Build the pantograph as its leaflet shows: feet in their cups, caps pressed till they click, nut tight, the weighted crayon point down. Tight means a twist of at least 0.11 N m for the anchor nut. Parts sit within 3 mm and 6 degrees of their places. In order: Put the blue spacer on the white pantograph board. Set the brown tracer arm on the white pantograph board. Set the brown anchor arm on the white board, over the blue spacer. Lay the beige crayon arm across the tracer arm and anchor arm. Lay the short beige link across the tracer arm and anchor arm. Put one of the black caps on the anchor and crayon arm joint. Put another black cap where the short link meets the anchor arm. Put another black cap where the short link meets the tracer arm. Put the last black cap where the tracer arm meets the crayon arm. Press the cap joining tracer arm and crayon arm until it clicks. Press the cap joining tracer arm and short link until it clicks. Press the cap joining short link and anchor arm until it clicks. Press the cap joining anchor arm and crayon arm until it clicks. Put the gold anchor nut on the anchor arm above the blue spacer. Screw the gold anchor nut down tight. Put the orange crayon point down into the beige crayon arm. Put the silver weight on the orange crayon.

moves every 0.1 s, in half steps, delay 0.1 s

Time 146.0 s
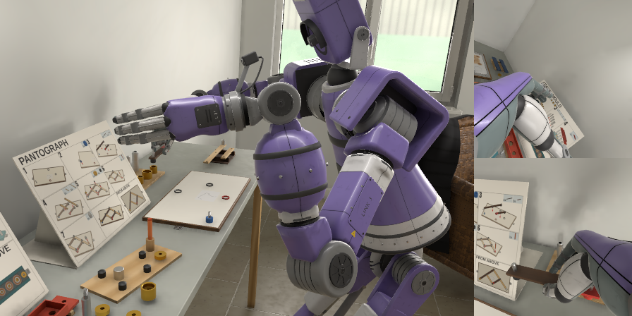C518 R437616610490584447402500518007t515531624i515562625m506544564r490538559e538561633 L462546431420528553556502583096t515512623i521394624m504394625r487393622e540605416

B511534519
B512536520
B512537521
B513538522
B513540523
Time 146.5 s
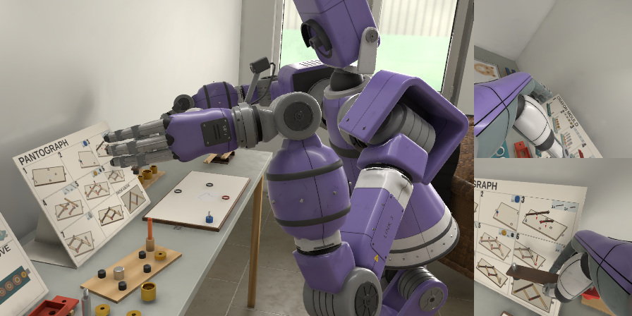C518 R427616579494584446401500511007t515531624i515562625m506544564r490538559e527561611 L466546403416528547550502587096t515512623i521394624m504394625r487393622e544605394

B513541524
B513541524
B513541524
B513539522
B513539522
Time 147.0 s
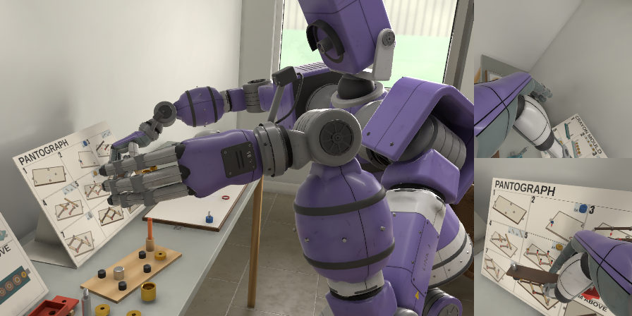C518 R419616544499584446400500502007t515531624i515562625m506544564r490538559e516561583 L473546372413528540542502591096t515512623i521394624m504394625r487393622e552605369

B512537521
B511535521
B511533519
B510531518
B509528516
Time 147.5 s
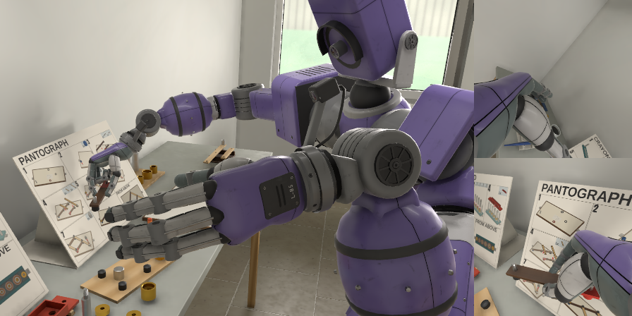C518 R415616513503584446400500495007t515531624i515562625m506544564r490538559e509561560 L481547345410528533535502594096t515512623i521394624m504394625r487393622e560605348

B508525514
B507521512
B506517510
B505513508
B504510506
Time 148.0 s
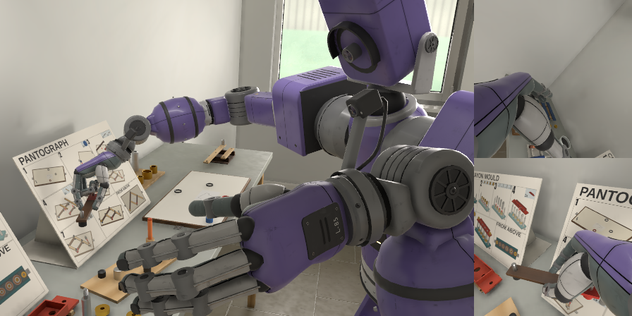C518 R414615495505584446400500491007t515531624i515562625m506544564r490538559e505561546 L487547330409528530531502595096t515512623i521394624m504394625r487393622e566605337

B502506504
hold
hold
hold
hold
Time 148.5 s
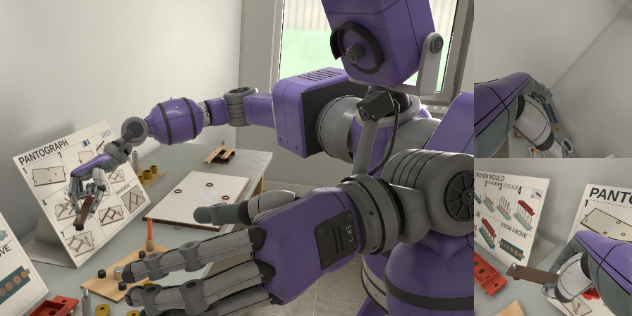C518 R414616493505584446400500490007t515531624i515562625m506544564r490538559e505561544 L488546328408528529531502595096t515512623i521394624m504394625r487393622e566605335

hold
hold
hold
R506500506500504500500e513504506
R511500515500510500500e523512511
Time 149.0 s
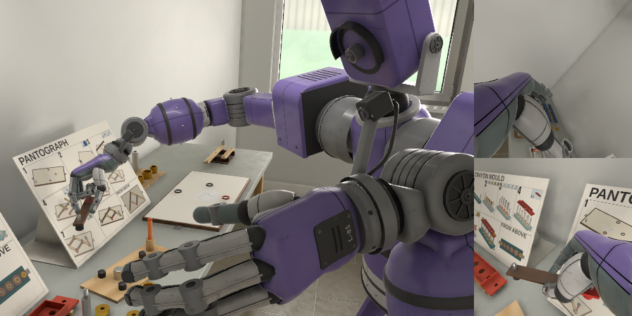C518 R414615493505584446400500491007t515531624i515562625m506544564r490538559e505562544 L488546328408528529531502595096t515512623i521394624m504394625r487393622e566605335

R517500520500514500500e530522513
R516498522500514500500e533530512
R513496521500512500500
R523500530500520500500
R534498546500530500500
